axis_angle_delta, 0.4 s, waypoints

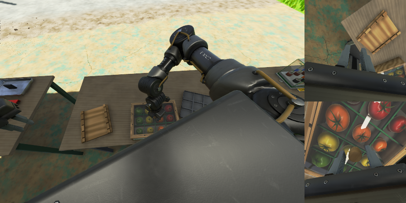R 324 -161 96, 0 0 -100, -93 -38 0, 50. L 460 370 307, 0 0 -100, 40 -92 0, 26. Base. Head -28 59. Camera 110 -31 710, 45 -23 -86, -46 -89 0

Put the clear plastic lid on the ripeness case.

right position: 0.0 0.0 5.0; rotation: -0.43 -0.83 0.35 0.1; gripper: 9.0
left position: 0.0 0.0 0.0
base: 0.0 0.0 0.0
